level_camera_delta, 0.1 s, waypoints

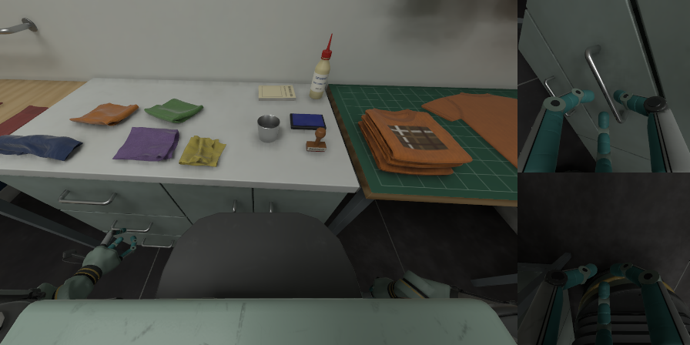R 419 784 36, 0 100 0, -50 0 -87, 24, tips 0 -20 147, 18 10 146, -17 10 147. L -507 664 212, -8 52 85, -5 -85 52, 34, tips 0 25 147, 22 -12 146, -22 -13 147. Base. Head 0 52. Camera 764, 0 79 62, 100 0 0

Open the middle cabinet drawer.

R501501499499499500499t500500500i501501500m500500500 L498518530502500500499t500500500i500500501m500500500 B500500500 E499500
